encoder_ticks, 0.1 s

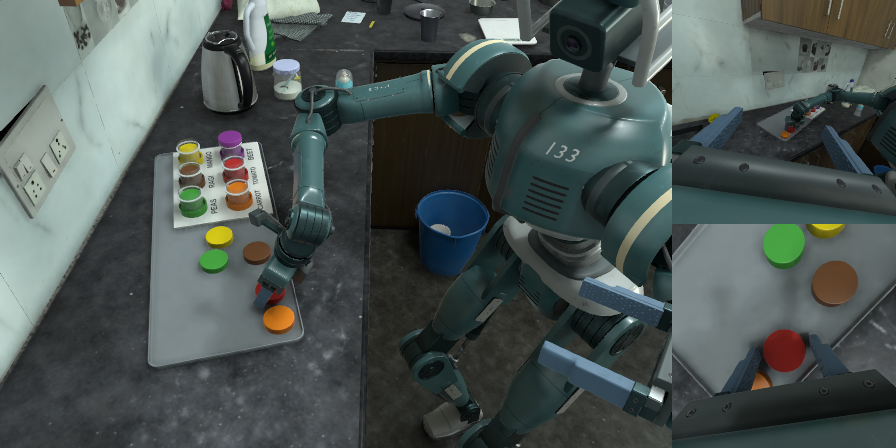R joints 78 29 -90 96 -124 95 114, 518 -160 882, 29 -31 -91, -72 -69 0, 69. L joints 19 48 42 118 -57 86 -30, 346 316 1240, 47 -88 -7, -88 -45 -16, 110. Torso joints 386. Base. Camera 682 512 1652, -30 -68 -67, -91 42 -1
2934,2381,1018,3139,635,3129,3340,69,2266,2598,2526,3390,1400,3025,1708,110,386,0,0,2048

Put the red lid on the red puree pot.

2932,2382,1017,3139,633,3127,3340,69,2266,2598,2527,3390,1400,3025,1707,110,386,0,0,2048
